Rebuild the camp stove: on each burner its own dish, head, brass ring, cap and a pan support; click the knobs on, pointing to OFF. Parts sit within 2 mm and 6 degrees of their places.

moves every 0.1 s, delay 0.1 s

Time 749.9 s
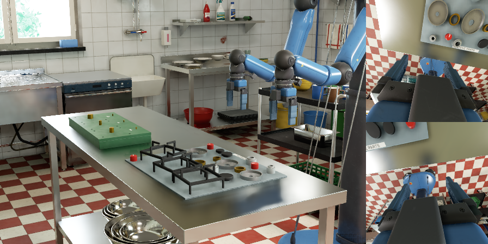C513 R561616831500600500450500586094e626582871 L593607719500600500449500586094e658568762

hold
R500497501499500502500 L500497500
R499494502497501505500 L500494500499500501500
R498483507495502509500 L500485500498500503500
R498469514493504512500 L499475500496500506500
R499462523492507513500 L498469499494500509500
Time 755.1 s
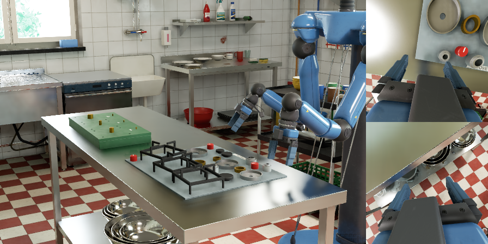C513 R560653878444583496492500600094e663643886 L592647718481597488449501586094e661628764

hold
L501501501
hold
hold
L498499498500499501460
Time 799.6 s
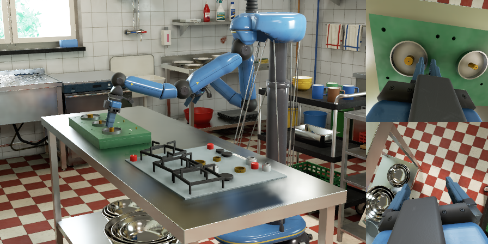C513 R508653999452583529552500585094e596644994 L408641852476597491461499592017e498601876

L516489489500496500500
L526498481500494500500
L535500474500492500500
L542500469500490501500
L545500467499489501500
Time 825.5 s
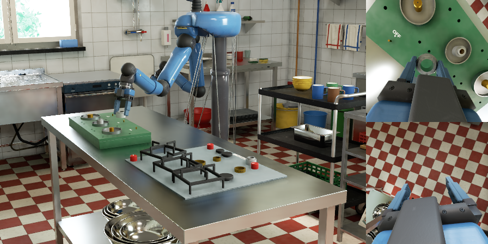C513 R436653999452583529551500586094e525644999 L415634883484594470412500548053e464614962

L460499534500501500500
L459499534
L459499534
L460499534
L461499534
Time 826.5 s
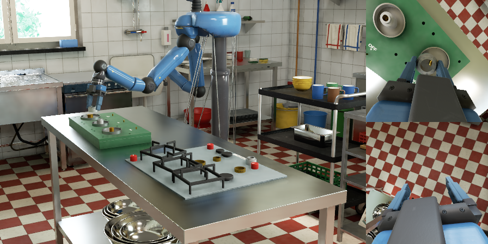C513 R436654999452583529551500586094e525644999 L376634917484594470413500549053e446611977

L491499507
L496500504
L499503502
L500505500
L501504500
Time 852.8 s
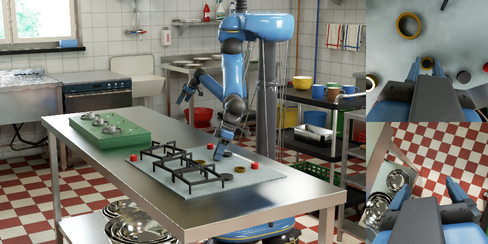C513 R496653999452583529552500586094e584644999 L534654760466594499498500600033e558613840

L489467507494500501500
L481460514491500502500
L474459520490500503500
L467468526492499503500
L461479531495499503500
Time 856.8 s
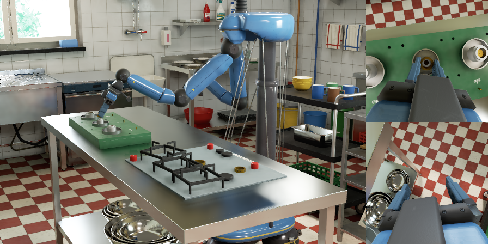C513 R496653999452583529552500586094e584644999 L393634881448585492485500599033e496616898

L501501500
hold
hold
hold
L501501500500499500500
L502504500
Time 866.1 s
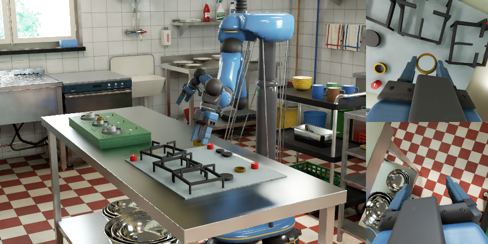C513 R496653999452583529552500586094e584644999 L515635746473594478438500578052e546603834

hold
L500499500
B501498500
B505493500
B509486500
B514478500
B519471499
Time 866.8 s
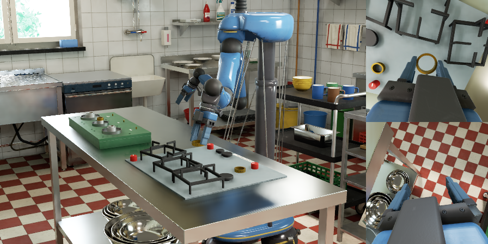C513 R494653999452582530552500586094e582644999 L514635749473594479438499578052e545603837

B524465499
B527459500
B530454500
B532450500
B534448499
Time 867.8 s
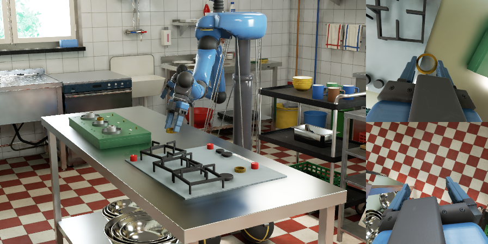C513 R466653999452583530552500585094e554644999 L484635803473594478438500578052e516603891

B535447499
B533450499
B530454499
B527458500
B524464500
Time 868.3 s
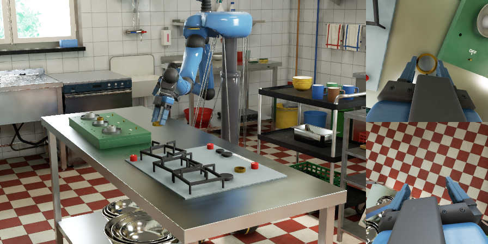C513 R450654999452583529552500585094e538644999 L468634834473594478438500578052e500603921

B520470500
B515477500
B510484500
B506491500
hold
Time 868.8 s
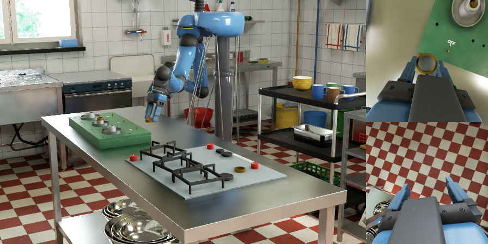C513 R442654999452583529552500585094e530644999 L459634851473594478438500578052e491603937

hold
hold
hold
hold
hold
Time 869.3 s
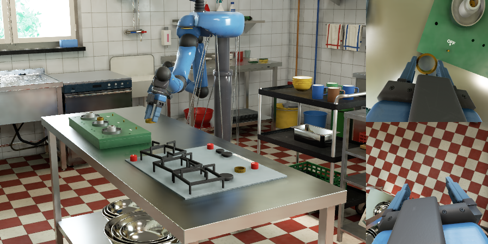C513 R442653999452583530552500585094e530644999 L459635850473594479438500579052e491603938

hold
hold
hold
L498498502
L494496505
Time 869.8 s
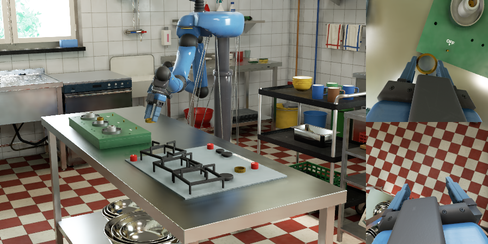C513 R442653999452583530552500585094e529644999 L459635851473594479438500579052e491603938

L486495512
L477496518499500501500
L469498525
L463499530499500501500
L460499532
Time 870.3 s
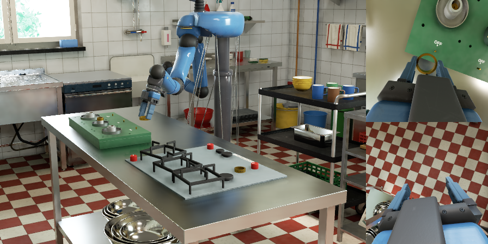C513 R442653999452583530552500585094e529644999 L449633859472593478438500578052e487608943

L459499533500500501500
L459499532500500502500
L459500532499500502500
L459500532
L459500533499500501500
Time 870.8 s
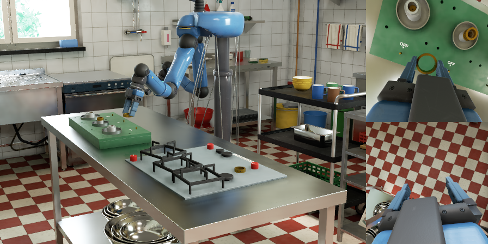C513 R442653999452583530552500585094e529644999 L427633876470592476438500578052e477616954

L459499533
L459499533500500502500
L460499532499500502500
L460499532
L459499533499500501500
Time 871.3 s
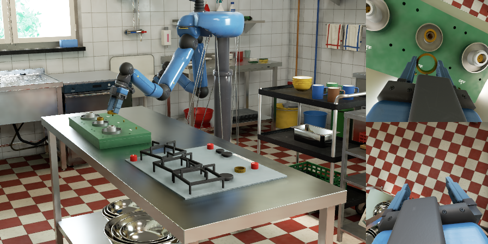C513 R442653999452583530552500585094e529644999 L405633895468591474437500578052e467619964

L459499533499500502500
L461500532
L463499529499500501500
L467499525499500501500
L473499522
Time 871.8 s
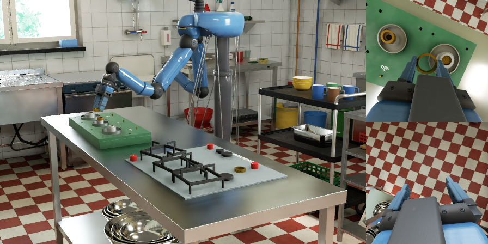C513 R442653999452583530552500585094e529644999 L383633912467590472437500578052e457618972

L480499517500500501500
L486499512
L492500506
L496500503
L499502501
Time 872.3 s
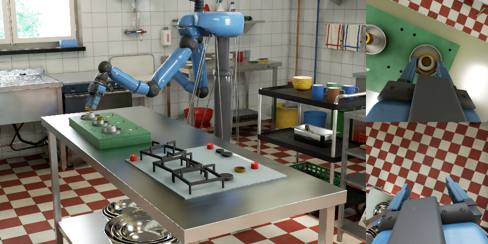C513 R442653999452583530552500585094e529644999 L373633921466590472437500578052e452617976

L500504500
L501504500
L501502500
L501501500
hold
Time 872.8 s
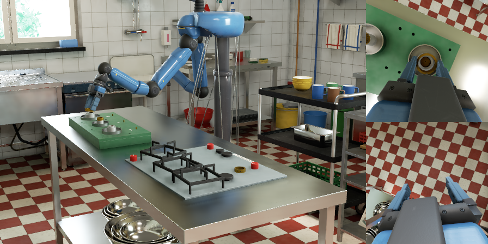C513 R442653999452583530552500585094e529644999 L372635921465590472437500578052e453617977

hold
hold
L501502500
L502504499
L502504499
L500503499
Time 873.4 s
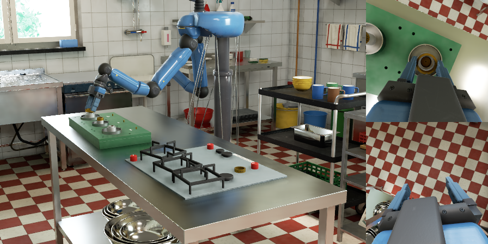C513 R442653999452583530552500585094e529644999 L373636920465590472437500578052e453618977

L499502499
L498501499
L498501499501500498500
L499502499503500496500
L500502500504500495500
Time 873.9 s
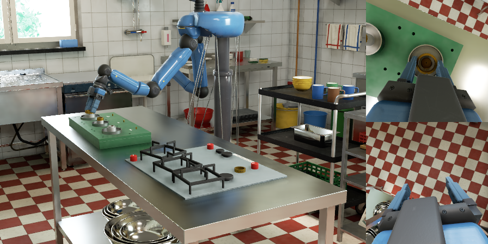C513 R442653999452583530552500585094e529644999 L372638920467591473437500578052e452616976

L501502500504500495500
L501502500503500497500
L501500500
hold
hold
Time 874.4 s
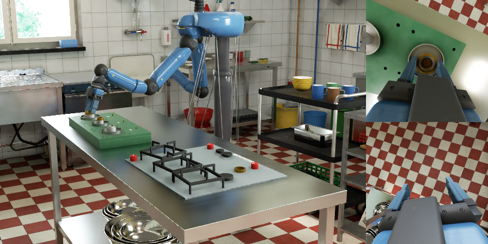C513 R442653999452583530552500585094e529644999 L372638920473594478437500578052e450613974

hold
hold
hold
L500501500
hold
hold
L500501500500500500513
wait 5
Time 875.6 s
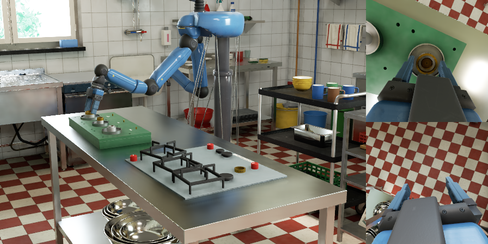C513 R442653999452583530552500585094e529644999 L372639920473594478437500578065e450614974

L500498500
L501495500
L501491500
L500487500
L499486500
L500489500
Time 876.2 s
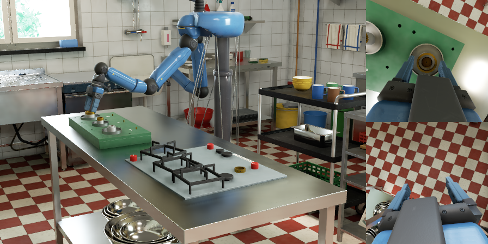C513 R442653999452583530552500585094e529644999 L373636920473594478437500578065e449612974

L500494500
hold
hold
hold
B500501500
B498503500
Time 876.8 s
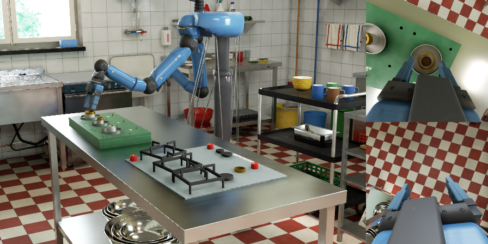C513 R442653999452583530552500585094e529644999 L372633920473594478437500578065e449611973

B495506500
B493509500
B491512500
B489515500
B487518500
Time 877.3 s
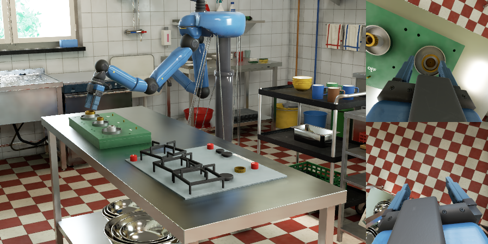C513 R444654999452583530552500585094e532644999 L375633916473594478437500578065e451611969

B485521500
B483523500
B480526500
B479528501
B477531501
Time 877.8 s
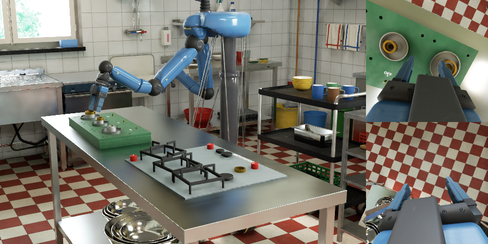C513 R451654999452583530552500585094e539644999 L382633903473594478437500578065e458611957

B476533500
B474535500
B473536500
B472538500
L501499500 B471539500
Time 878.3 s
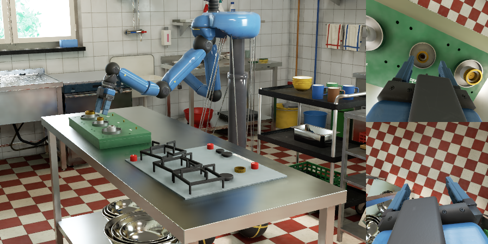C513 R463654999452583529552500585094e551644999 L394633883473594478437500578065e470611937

B470541501
B469541501
B469542500
B469543500
B468544500
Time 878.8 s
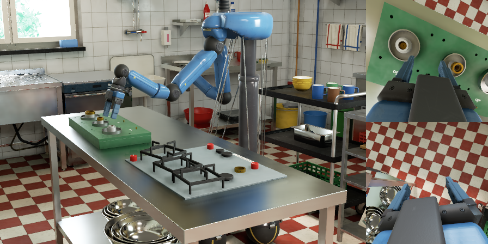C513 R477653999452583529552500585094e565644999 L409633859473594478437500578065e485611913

B468543501
B468543501
B469543500
B469542500
B469541500
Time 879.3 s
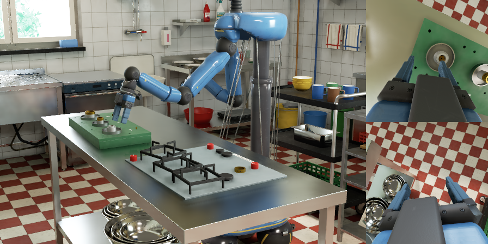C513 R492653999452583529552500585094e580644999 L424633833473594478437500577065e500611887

B470540500
B471539500
B472538501
B473536501
B475534500
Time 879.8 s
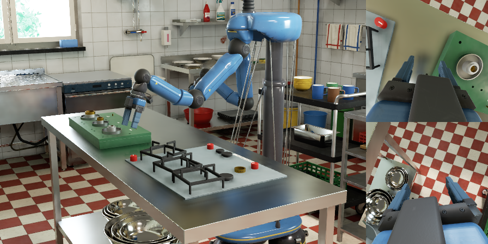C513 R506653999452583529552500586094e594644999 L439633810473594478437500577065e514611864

B477532500
B478530500
B479528500
B481525500
B483523501
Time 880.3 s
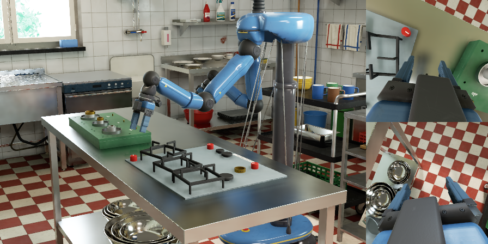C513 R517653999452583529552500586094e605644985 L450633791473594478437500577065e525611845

B485520501
B488517500
B490514500
B492512500
B494508500
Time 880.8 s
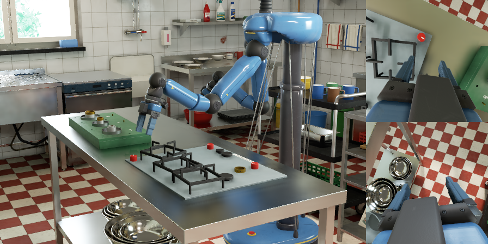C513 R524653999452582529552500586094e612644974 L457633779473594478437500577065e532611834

B496505500
hold
hold
hold
hold
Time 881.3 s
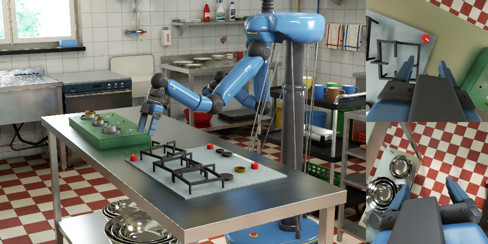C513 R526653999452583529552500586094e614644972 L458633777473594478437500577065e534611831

hold
hold
L503500498500501500490
L507500497
L516499492500503500500
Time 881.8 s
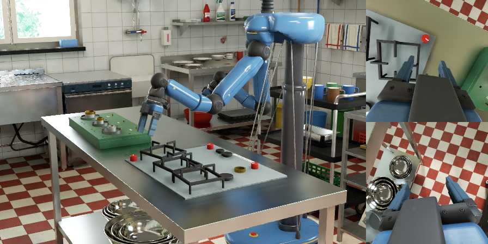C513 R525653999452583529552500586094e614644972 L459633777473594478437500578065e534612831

L526499486500505500500
L537500480500507500500
L544500477500508500500
L546500475500509500500
L546500475500509500500
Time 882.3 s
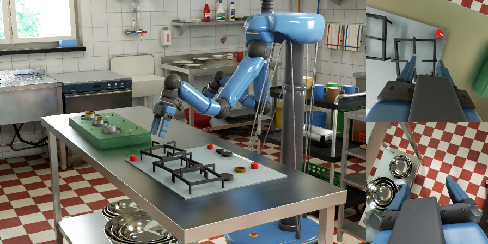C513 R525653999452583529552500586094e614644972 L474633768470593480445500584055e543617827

L546500476500509500500
L547499476500509500500
L547500475499509500500
L546500475498509500500
L546500474497509500500
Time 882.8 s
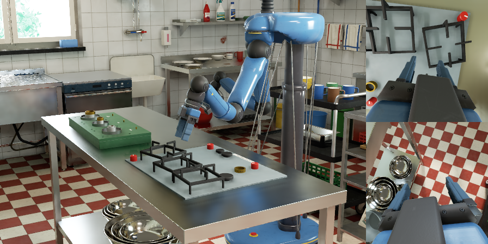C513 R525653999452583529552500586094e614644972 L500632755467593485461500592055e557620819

L546499475497509500500
L546499475498508500500
L546500475498508500500
L547500475499509499500
L547501475499509499500
